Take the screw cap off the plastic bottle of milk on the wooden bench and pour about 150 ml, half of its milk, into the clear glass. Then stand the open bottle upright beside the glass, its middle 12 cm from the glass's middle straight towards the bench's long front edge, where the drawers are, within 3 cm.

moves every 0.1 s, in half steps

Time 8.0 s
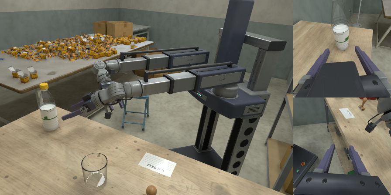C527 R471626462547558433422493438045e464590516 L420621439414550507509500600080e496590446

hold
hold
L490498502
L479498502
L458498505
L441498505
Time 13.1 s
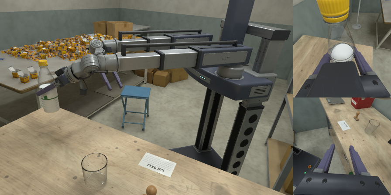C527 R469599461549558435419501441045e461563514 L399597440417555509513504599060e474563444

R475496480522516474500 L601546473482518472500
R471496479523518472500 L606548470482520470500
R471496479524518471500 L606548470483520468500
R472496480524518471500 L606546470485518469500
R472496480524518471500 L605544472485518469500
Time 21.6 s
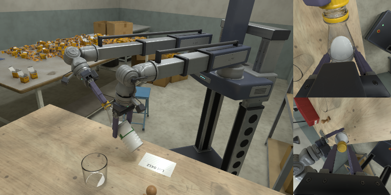C527 R464601427563561451484571568030e445562474 L481625414492599506562500578060e507562425

R501498501496498502500
hold
hold
R497496506 L495496506
R491492510498500496500 L491496510500500503500
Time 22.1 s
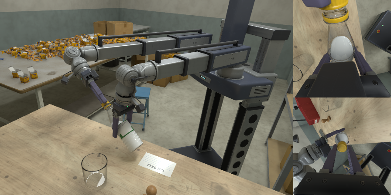C527 R464601427562561451482572567030e445562474 L481625414492599507562500578060e506562425

R480488519497502494500 L493496507499498499500
R471488525498502493500 L500498500496496496500
R471504522504502501500 L508498486491488495500
R475522515510502509500 L515498475490478496500
R481536509515502516500 L520496464489470498500
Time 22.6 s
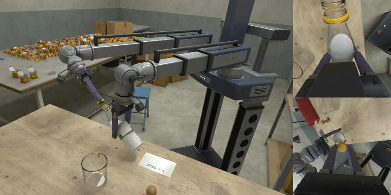C527 R458601431562562452484570569030e439562477 L481625412493600502556502583060e506562426

R482542508519502520500 L522496461487468499500
R482544508521500522500 L522496458487466499500
R479544508521500522500 L522494458486466498500
R478542509519500523500 L521494457487466496500
R476540511521500525500 L521494457487466496500
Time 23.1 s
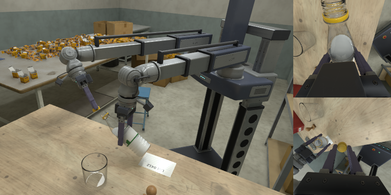C527 R453612433550579463473554579030e442562472 L486625402496599490531510594060e508562424

R475536512518500525500 L521494457487466496500
R474534514519500526500 L522492458488466495500
R472530515518500525500 L522492458488466495500
R471528514519500526500 L520492458488466495500
R469524515518500525500 L520490458488466495500
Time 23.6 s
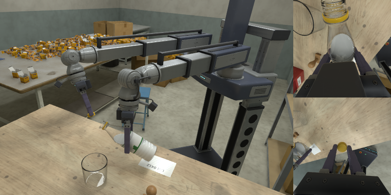C527 R446620436532592476464535587030e445562467 L490624391503598481504519598060e508562419

R467520516519498526500 L520490458488466492500
R465516517519498526500 L520488458488466492500
R465514517518498528500 L520488458488468492500
R467510516517498526500 L518488460490468493500
R469506515515498522500 L517488464491472492500
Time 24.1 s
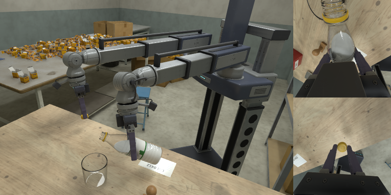C527 R438625439512599492458513590030e449562462 L495623381515596474479528594060e505562413

R475502512512498519500 L513490471493476493500
R479500511511498515500 L512490478494480495500
R486498509506498511500 L508490486496486496500
R490496505505498507500 L505492491497492497500
R496496504
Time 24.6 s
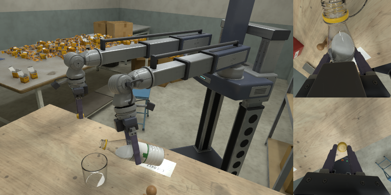C527 R433625441501600499456501590030e451562459 L497621375522594473467533588060e502562408

hold
L502496504501500499500
hold
hold
hold
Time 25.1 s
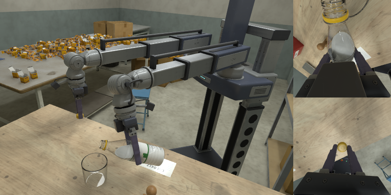C527 R433625441500600500455500589030e451562458 L497621375523594473466533588060e502562408

hold
L506492503501500493500
L510490501502498486500
L513484501505498477500
L514480502507500474500
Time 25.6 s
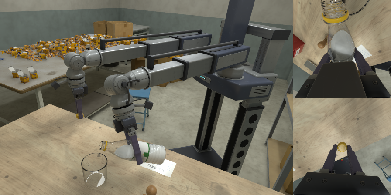C527 R433625441500600500455500589030e451562459 L498621375528593475467534588060e499562407

L514478502507500471500
L513478501506500476500
L509478502505500480500
L506480503504500484500
L504482504504500484500
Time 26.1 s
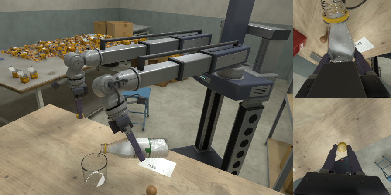C527 R433625441500600500455500589030e451562459 L501617374547586479475536590060e491562404

L503482503502500486500
L502486504501500490500
L502490504501500493500
L503492503
L503492503
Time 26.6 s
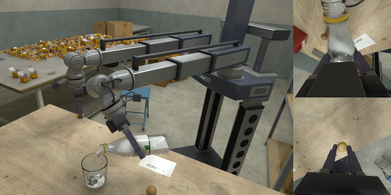C527 R433625441500600500455500589030e451562458 L501614375553582481478536591060e487562403

L503492503500500497500
L502492504501500496500
L500492503
L500492503500500497500
L501492501500500497500
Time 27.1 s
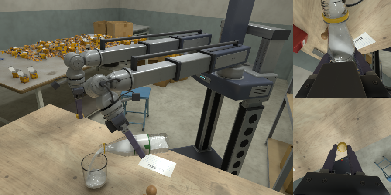C527 R433625441500600500455500589030e451562459 L501614374555581481479536591060e486562402

L503492503
L503492503500500497500
L502492504500500497500
L500492503
L500492503501500499500
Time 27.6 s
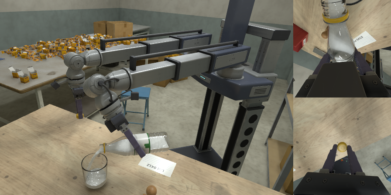C527 R433625441500600500455500589030e451562459 L501613375557580481479536591060e485562402

L501492501503500497500
hold
L503492503500500497500
hold
hold
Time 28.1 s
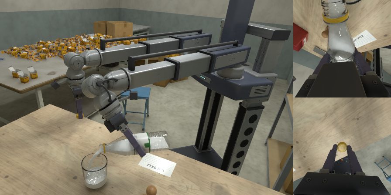C527 R433625441500600500455500589030e451562458 L501612374559579482480536591060e484562402

L500494503501500499500
L500494503
L500492503
L502492504499500499500
L502492504500500497500
